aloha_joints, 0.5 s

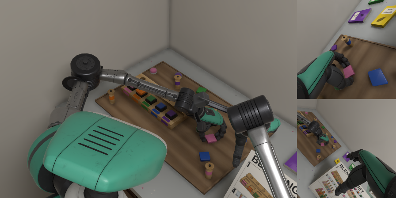R joints 144 49 -73 108 -74 96 -138, 418 -112 360, 0 -1 -100, 91 42 0, 96, tips 15 -12 123, 21 106 124, 4 106 125, -13 107 122, -28 104 102. L joints 124 53 -114 108 72 -50 46, 589 154 23, 0 0 -100, -95 32 0, 37, tips 15 -20 124, 24 -72 125, 6 -74 125, -10 -40 66, -22 -39 60. Torso joints 142. Base. Camera -60 -443 1009, 40 61 -68, 83 -56 -2
[2.165, 0.926, -1.983, 1.894, 1.260, -0.868, 0.796, 0.39, 0.015, -0.020, 0.124, 0.024, -0.072, 0.125, 0.006, -0.074, 0.125, -0.010, -0.040, 0.066, -0.022, -0.039, 0.060, 2.516, 0.861, -1.275, 1.888, -1.285, 1.673, -2.409, 1.00, 0.015, -0.012, 0.123, 0.021, 0.106, 0.124, 0.004, 0.106, 0.125, -0.013, 0.107, 0.122, -0.028, 0.104, 0.102, 0.142, 0.000, 0.000, 0.000]

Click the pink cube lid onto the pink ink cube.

[2.232, 0.961, -1.974, 1.919, 1.294, -0.946, 0.833, 0.33, 0.015, -0.021, 0.124, 0.023, -0.070, 0.125, 0.006, -0.066, 0.125, -0.010, -0.040, 0.066, -0.021, -0.039, 0.059, 2.514, 0.863, -1.276, 1.892, -1.286, 1.671, -2.407, 1.00, 0.015, -0.012, 0.123, 0.021, 0.106, 0.124, 0.004, 0.106, 0.125, -0.013, 0.107, 0.122, -0.028, 0.104, 0.102, 0.143, 0.000, 0.000, 0.000]
